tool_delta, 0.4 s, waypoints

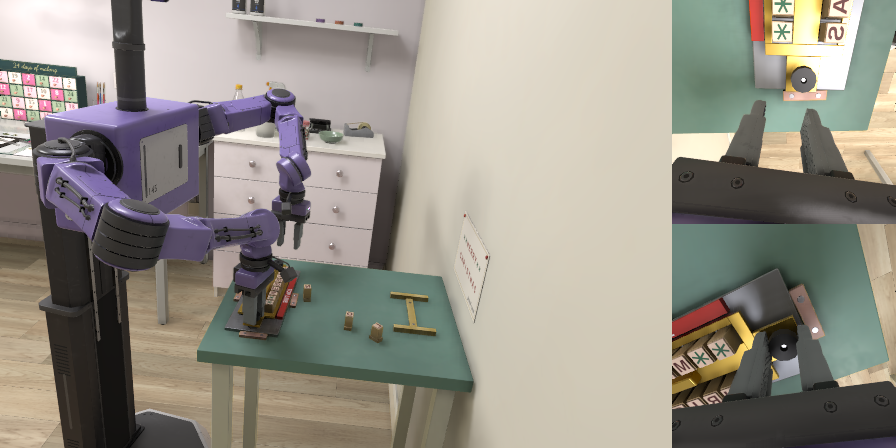R -124 628 967, 0 100 0, -33 0 -94, 28. L -74 576 1258, 0 100 0, -97 0 26, 37. Base. Camera 666, 4 38 93, 100 -10 0

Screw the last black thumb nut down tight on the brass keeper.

R500500499500500613472 L500500500 B500500500
